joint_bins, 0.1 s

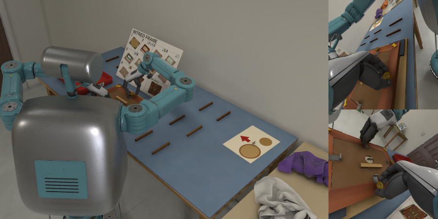R joints 106 45 -82 86 115 -71 -48, 584 -166 54, 0 0 -100, 6 100 0, 26, tips 15 26 125, 24 68 126, 6 67 126. L joints 115 27 -93 112 102 -52 -10, 444 -26 51, 0 1 -100, 5 100 1, 25, tips 16 -26 124, 24 -66 125, 7 -66 125. Torso joints 126. Base. Camera -851 -381 973, 81 3 -58, 3 -100 0

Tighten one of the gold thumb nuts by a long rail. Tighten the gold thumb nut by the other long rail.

128 117 130 110 134 107 97 69 128 128 128 128 128 128 128 128 128 131 127 128 140 95 121 187 66 128 128 128 128 128 128 128 128 128 128 128 128 128
